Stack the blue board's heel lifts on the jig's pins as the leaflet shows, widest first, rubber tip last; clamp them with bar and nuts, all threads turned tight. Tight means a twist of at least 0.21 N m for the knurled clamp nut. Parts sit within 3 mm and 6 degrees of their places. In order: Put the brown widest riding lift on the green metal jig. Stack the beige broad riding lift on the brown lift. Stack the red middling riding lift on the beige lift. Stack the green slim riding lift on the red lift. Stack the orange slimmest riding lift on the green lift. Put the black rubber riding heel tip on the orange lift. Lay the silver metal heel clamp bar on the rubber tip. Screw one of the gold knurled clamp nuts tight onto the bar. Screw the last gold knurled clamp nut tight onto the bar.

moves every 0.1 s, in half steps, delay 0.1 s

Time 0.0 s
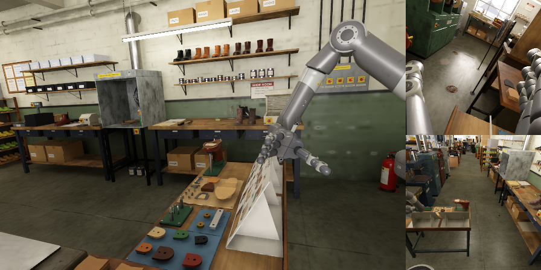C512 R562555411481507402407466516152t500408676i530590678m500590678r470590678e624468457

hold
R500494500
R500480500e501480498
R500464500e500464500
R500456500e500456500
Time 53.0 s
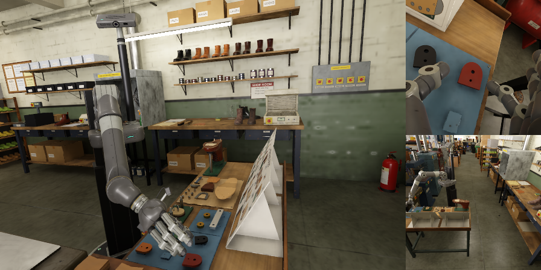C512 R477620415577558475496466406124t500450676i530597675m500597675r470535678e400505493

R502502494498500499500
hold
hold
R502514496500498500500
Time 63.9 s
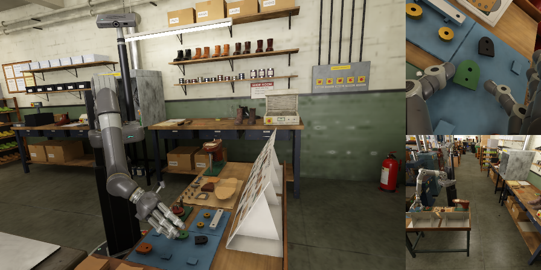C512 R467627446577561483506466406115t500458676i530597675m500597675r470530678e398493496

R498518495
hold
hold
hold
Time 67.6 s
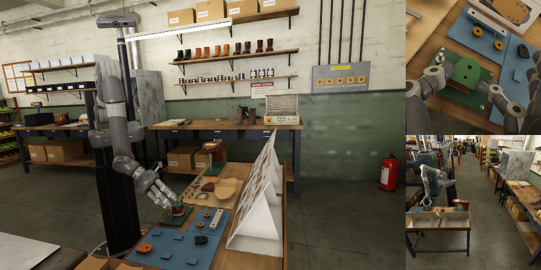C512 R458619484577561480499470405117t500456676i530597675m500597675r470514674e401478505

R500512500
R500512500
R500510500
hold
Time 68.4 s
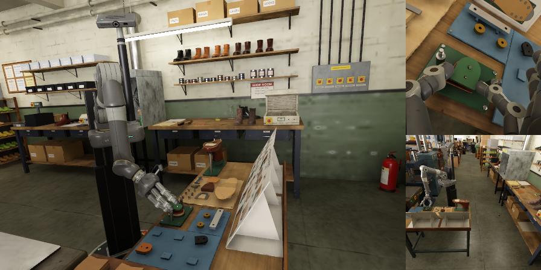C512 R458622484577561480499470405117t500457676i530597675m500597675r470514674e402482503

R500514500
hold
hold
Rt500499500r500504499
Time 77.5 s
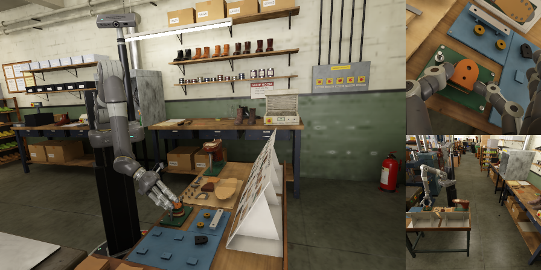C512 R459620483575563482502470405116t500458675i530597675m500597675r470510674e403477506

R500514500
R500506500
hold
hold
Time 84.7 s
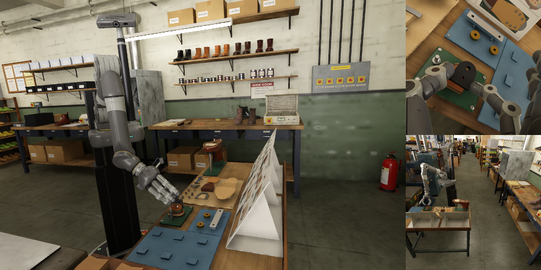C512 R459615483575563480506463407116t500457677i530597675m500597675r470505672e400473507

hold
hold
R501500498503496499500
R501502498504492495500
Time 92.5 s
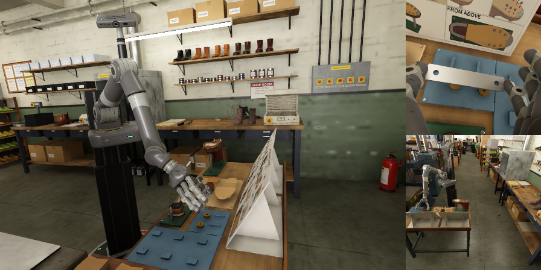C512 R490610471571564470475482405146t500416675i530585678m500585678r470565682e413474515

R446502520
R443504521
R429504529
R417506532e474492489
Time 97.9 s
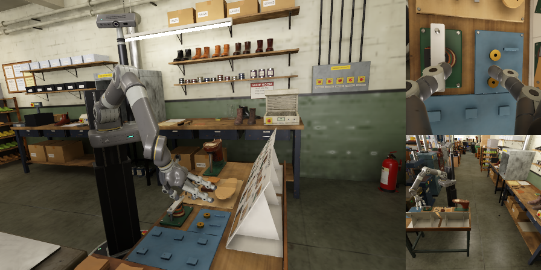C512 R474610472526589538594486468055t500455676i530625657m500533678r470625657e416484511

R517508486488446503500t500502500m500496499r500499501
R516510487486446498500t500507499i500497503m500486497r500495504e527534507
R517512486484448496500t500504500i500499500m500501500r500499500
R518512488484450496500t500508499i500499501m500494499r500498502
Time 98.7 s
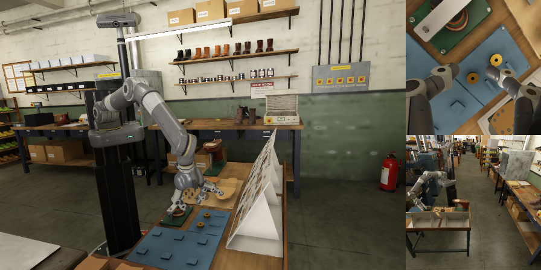C512 R481615466501596526586486549041t500466676i530623659m500530678r470624657e426497513

R514514487483448493500r500501500
R514512487483448493500
R514512487483450493500
R514512487483450493500
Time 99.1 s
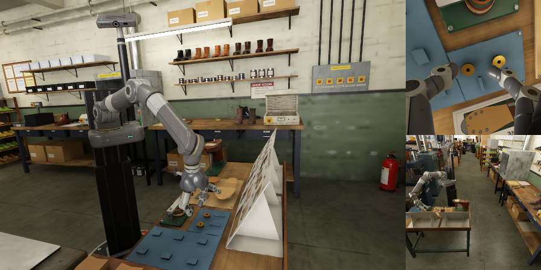C512 R484618462498599514558489581043t500466676i530622659m500532678r470626656e427499514

R515512489485450494500
R513510490485454494500
R510510491489464495500
R507506494493476497500
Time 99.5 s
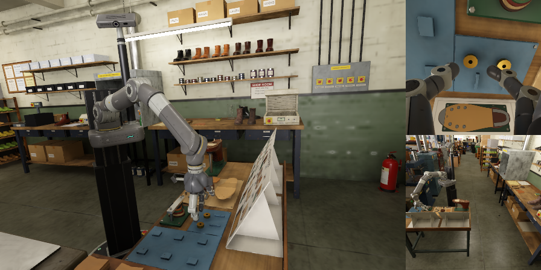C512 R487621460499600503525497597043t500466676i530622659m500532678r470625657e428498515

R502504494494486498500
R501500498
hold
hold
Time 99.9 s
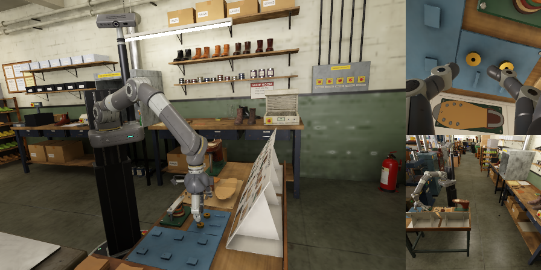C512 R488621459500600500516500599043t500466676i530622659m500532678r470625657e428497515

R500518500500502500500
R498536499
R498544499
R498538499500502500500
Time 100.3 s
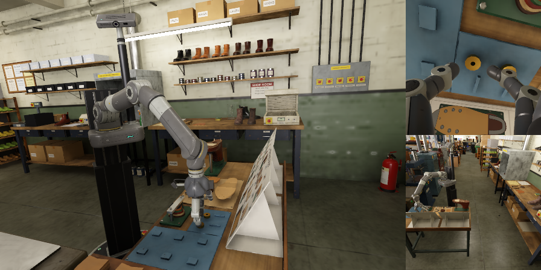C512 R488626459500600500517500599043t500466676i530622659m500532678r470625657e428500515

R499528502e510522502
R499522502
R500512500
hold
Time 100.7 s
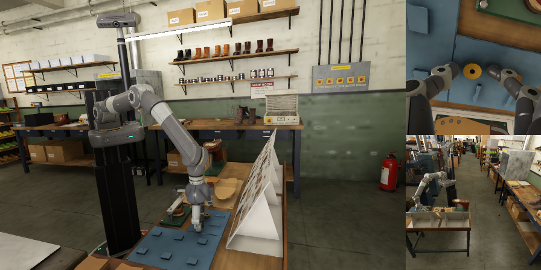C512 R488632459500600500518500598043t500466676i530622659m500532678r470625657e430505514

hold
Rt500505500i500502498m500495500
hold
Rt500506500
Rt500506500m500495500
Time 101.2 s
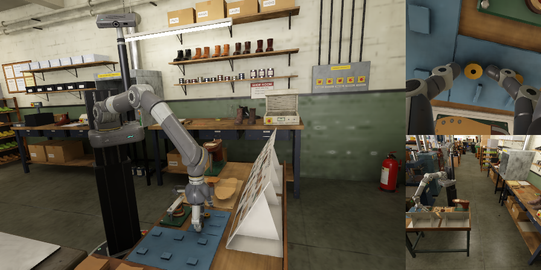C512 R488632459500600500518500598036t500469676i530622660m500528678r470625657e430505515

R499502502502500501500t500500499m500496500
Rm500496500
Rt500498500m500495500
R500502500
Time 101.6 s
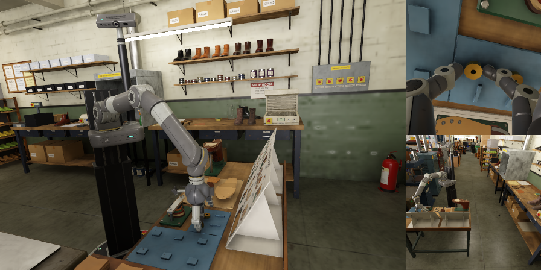C512 R488632459500600500518500598030t500470675i530621660m500524678r470625657e430505515

Rm500495500
Rm500495500
Rm500495500
Rt500503499m500495498r500499500
Rt500509498i500499500m500487495r500496503
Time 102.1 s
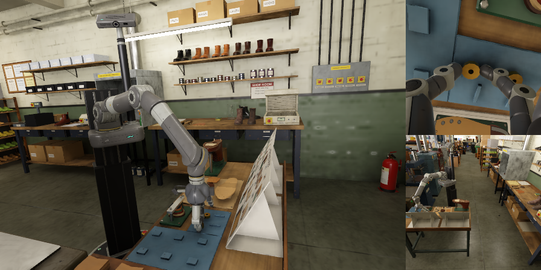C512 R488632459500600500518500598026t500470676i530621660m500519678r470625657e430506514

Rt500515495i500496504m500480491r500493506
R499488502t500516495i500493506m500480491r500493506
R499464502500498500500t500516495i500493505m500479491r500494504
R492434503500490500500i500493505r500495504
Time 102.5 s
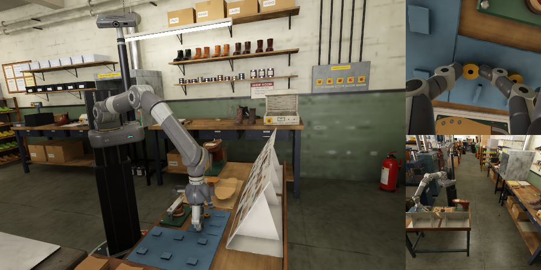C512 R488632459500600500518500598022t500472675i530616664m500517677r470615665e430505515

R476412510500478500500i500493504r500496503
R451416518500460500500i500493504
R421442532502442501500i500493504
R403472539501434503500i500492504
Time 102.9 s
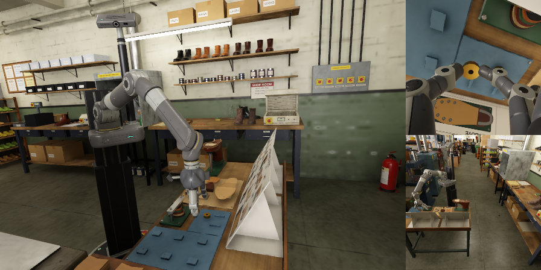C512 R482615461500600499500501600022t500472675i530607670m500518677r470609670e424488516

R400492540501434503500i500493504r500499500e428434485
R414506538502442501500i500494503e427458473
R437512525502456501500i500495502e440480472
R463512515502472501500r500495503e464494478
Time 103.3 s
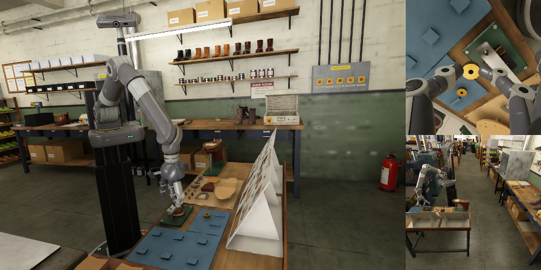C512 R462613470500600499454501589022t500472675i530599674m500518677r470607671e409472513

R486506507i500497501r500493504e485500489
Re497502497
hold
Rr500497501
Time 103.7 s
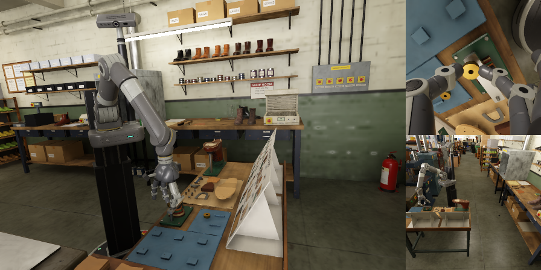C512 R457614472500600500443500582022t500472675i530595676m500518677r470601674e404471511

hold
Ri500507497r500507496
Ri500510495r500509495
Rr500509495
Ri500509495r500509494
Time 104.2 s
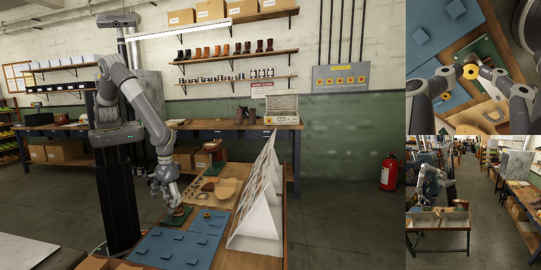C512 R457614472500600500443500582022t500472675i530600674m500518677r470605672e404472511

Ri500509494r500509494
Ri500509494r500509494
Ri500509494r500509493
Ri500509494r500508494
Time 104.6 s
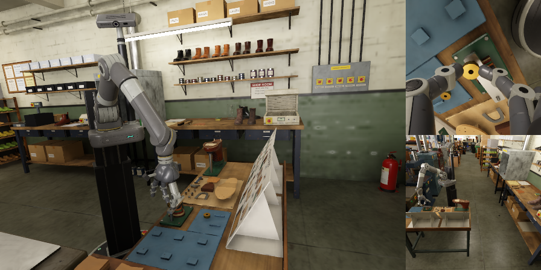C512 R457614472500600500443500582022t500472675i530611667m500518677r470615665e404472511

hold
hold
R497504503
R493510506e492504492
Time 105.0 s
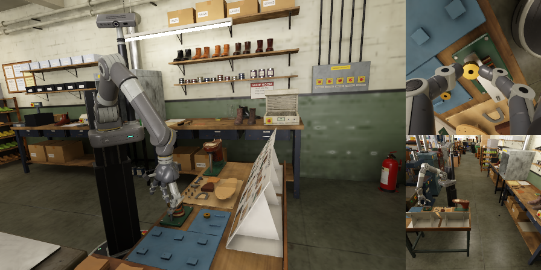C512 R457614472500600500443500582022t500472675i530620661m500518677r470623659e404472511

R494512504e489508489
R497510501e491508490
hold
hold
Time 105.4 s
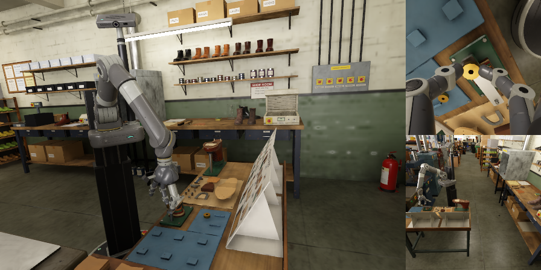C512 R456616472500600500443500582022t500472675i530620661m500518677r470623659e402473509

hold
hold
hold
R500498500500546500500
R502498501500596500500
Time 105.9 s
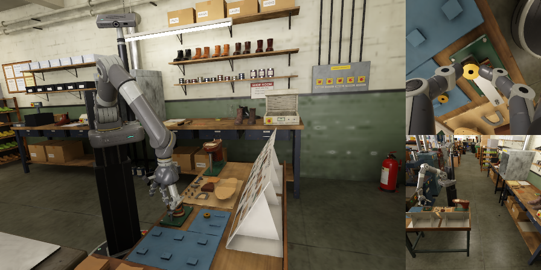C512 R456617472500600500443500582022t500472675i530620661m500518677r470623659e402473509

R504498502500612500500
R504500502500612500500
R504500502500612500500
R504498502499612502500
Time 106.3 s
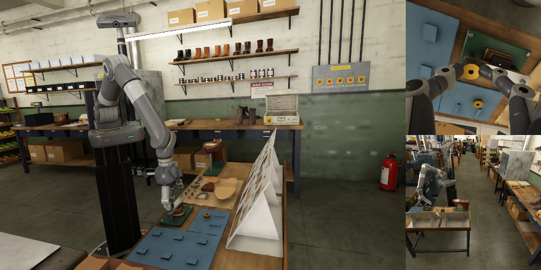C512 R457617473500600501518499598022t500473675i530620661m500518677r470623659e408472514

R503498499499612502500e542498535
R503500499500612500500
R503500499500612500500
R503498499500612500500
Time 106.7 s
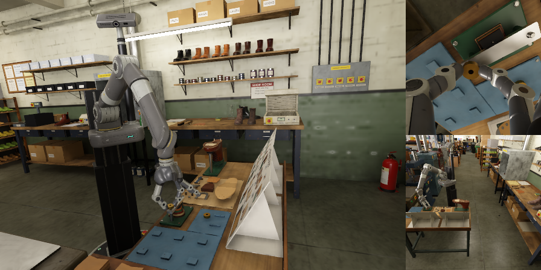C512 R458617472500600501587500550022t500472675i530620661m500518677r470623659e416472520

R502500496499612502500
R502500496499612502500e539510536
R499498497500612500500
R499500497498610499500
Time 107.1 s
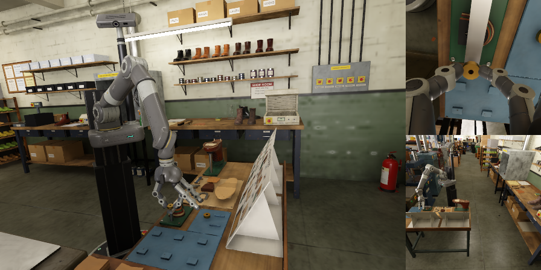C512 R458617472500600501594500465022t500472675i530620661m500518677r470623659e424474527

R499500497500612500500
R499498497500612500500e538518538
R498500499500610500500
R496500498500610500500
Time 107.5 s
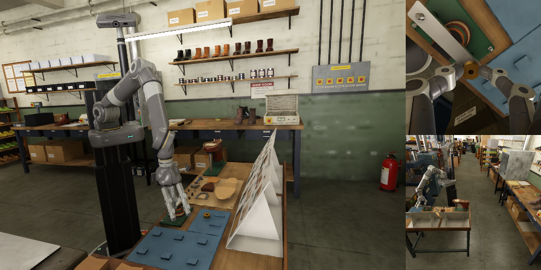C512 R458617471500600500534500406022t500472675i530620661m500518677r470623659e432477534

R496500498500612500500
R496500500499612502500
R497500501499612502500
R497500501500612500500e534534538
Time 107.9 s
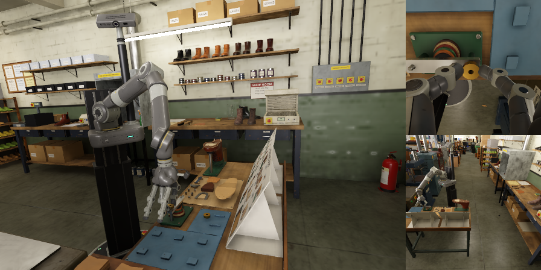C512 R457617471500600500451500413022t500473675i530620661m500518677r470623659e439481542

R497500503500610500500
R497500503500610500500
R498500504500612500500
R498500504500612500500
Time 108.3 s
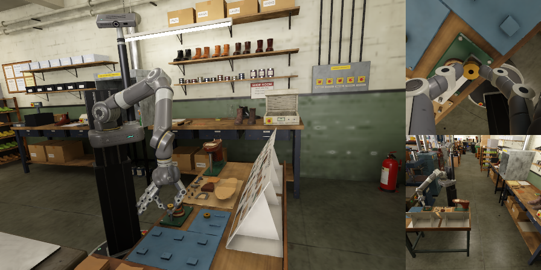C512 R456617471500600500402500481022t500473675i530620661m500518677r470623659e446489550

R498500504500610500500
R499500502500608500500e525548534
R501500503500606500500
R501500503499604502500
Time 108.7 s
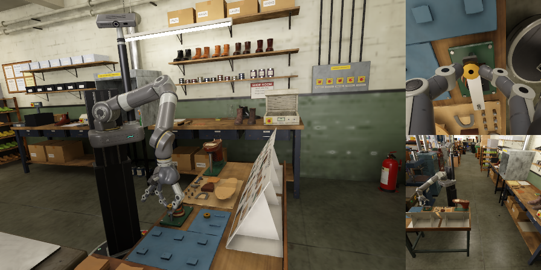C512 R456617472500600500421500561022t500473675i530620661m500518677r470623659e451498557

R501500503500604500500
R501500503500602500500
R502500501500580500500
R502500501500548500500
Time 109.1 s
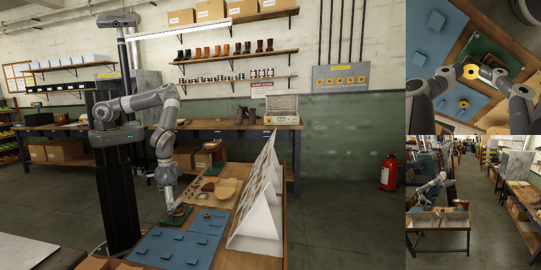C512 R457617473500600500489500599022t500472675i530620661m500518677r470623659e455507563

R500500500500528500500
R500500500500522500500
R500500500500522500500
R500500500500524500500
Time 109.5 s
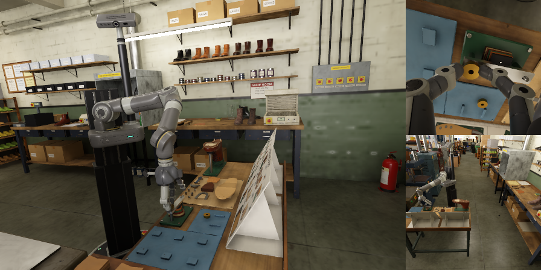C512 R457617473500600500520500598022t500473675i530620661m500518677r470623659e455511564

R500500500500524500500e503516508
R499500502500522500500e507542514
R497500501500522500500e510580524
R500500500500522500500
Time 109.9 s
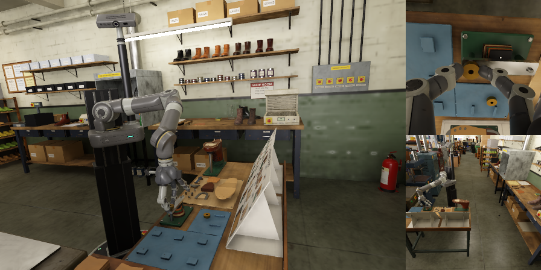C512 R457617473500600500538500593022t500473675i530620661m500518677r470623659e457521567

Re501574518
R500500500500504500500
hold
hold
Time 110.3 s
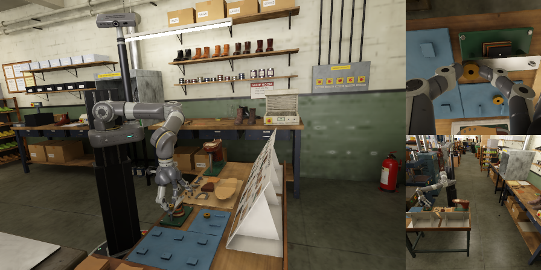C512 R457617473499600500545500589022t500472675i530620661m500518677r470623659e457530570

R499500502500498500500t500511497i500504497m500484494r500503498
R500500500500494500500t500504499i500501499m500494498r500501499
R499498497500480500500t500499500i500499501m500501500r500499501
R499498497500462500500t500498500m500502500
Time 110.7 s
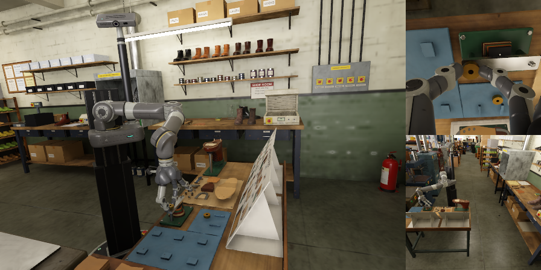C512 R457617473500600500542500591023t500472676i530621661m500518678r470624658e457529569

R500500496500434500500t500496500m500503500
R500500496500410500500t500495500m500503500
R500498496500402500500t500495500i500503498m500509500r500501499e498464488
R497498497500400500500t500499500i500504497m500509499r500502498
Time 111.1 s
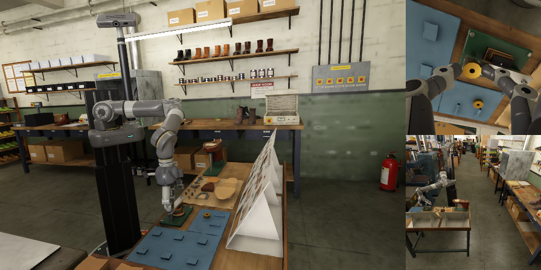C512 R458617472500600500487500599032t500468676i530620661m500524678r470622659e457522567

R498500499500400500500t500501500i500504496m500508499
R500498500498400499500m500502500r500503497
R499498502500398500500e494460489
R499498502500396500500i500502499
